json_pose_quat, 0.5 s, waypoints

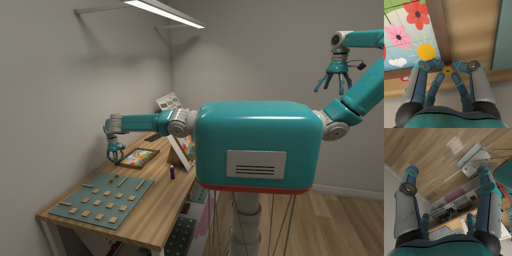R 279 -394 465, 0 0 -100, 0 100 0, 126, tips 0 -73 123, 72 0 123, 0 72 123, -72 0 123. L 297 768 38, -1 0 -100, -92 -40 1, 24, tips 0 18 123, 19 0 123, 0 -19 123, -19 0 123. Base. Camera -747 111 654, 93 15 -35, 14 -99 -4
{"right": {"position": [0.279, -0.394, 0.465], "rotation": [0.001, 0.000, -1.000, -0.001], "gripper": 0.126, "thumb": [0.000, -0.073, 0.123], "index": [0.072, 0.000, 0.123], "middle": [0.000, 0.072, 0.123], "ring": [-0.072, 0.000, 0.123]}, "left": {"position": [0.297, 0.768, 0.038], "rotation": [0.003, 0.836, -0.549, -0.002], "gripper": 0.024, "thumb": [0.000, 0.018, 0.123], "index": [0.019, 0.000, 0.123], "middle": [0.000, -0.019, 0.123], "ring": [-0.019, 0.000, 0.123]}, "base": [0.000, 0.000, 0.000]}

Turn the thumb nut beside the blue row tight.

{"right": {"position": [0.279, -0.395, 0.465]}, "left": {"rotation": [0.003, 0.721, -0.693, -0.002], "gripper": 0.002, "thumb": [0.000, 0.008, 0.119], "index": [0.006, 0.000, 0.118], "middle": [0.000, -0.005, 0.118], "ring": [-0.006, 0.000, 0.117]}}
